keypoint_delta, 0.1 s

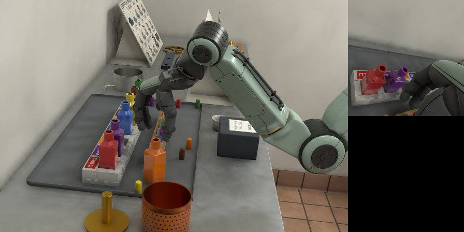R -14 445 947, 0 100 0, -65 0 76, 57, tips 20 18 148, 31 94 150, 8 94 150, -13 48 79. Base. Camera 594, 3 40 92, 100 -6 0

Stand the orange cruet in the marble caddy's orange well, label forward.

R499504500498501504503501497t500502500i500498500m500499500r500500500 B500500500
